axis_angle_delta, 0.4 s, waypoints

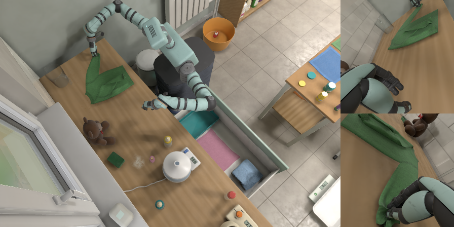R 560 -348 276, 0 -1 -100, 64 77 0, 0, tips 13 32 105, 18 42 105, 4 40 105. L 490 294 379, 0 0 -100, -69 72 0, 23, tips 13 -22 104, 17 -57 105, 3 -57 106. Base. Camera 732 912 1883, -20 -32 -93, -82 57 -1

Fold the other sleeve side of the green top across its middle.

right position: 0.3 1.0 2.9; rotation: 0.98 0.20 0.03 0.6; thumb: 0.5 4.0 -2.6; index: -0.3 -2.6 -1.6; middle: 0.1 -1.3 -0.8
left position: 0.0 0.1 0.0; rotation: 0.05 -0.19 -0.98 0.5; gripper: 2.3; thumb: 0.0 0.0 0.0; index: 0.0 -0.1 0.0; middle: 0.0 0.0 -0.1
base: 0.0 0.0 0.0
